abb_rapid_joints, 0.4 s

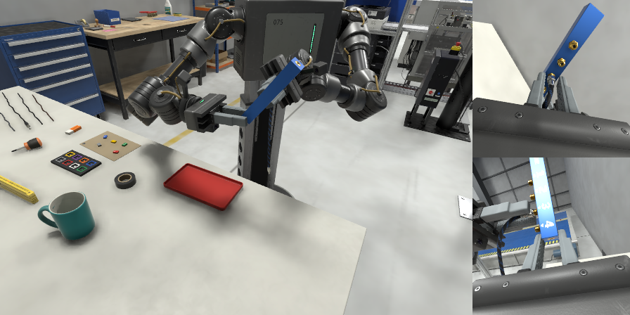R joints 20 46 2 110 -41 12 -117, 585 -295 299, 64 76 9, 77 -64 -4, 24. L joints 59 -10 -69 94 15 -56 -87, 581 -247 342, 76 -64 -5, -35 -48 80, 21. Torso joints 775. Camera 1089 -442 560, -79 21 -57, 23 97 3
T_ROB_R: MoveAbsJ [20.2,46.2,1.6,110.1,-41.2,12.4,-116.6], vmax, fine, tool0;
T_ROB_R: g_MoveTo 24.4;
T_ROB_L: MoveAbsJ [59.1,-10.0,-69.1,94.4,14.6,-55.6,-86.8], vmax, fine, tool0;
T_ROB_L: g_MoveTo 20.9;
Set_torso [775.3];

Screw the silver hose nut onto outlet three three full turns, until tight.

T_ROB_R: MoveAbsJ [20.3,46.1,1.6,110.2,-41.0,12.3,-116.5], vmax, fine, tool0;
T_ROB_R: g_MoveTo 0.1;
T_ROB_L: MoveAbsJ [47.9,-16.3,-57.4,94.6,15.3,-53.2,-48.9], vmax, fine, tool0;
Set_torso [774.3];
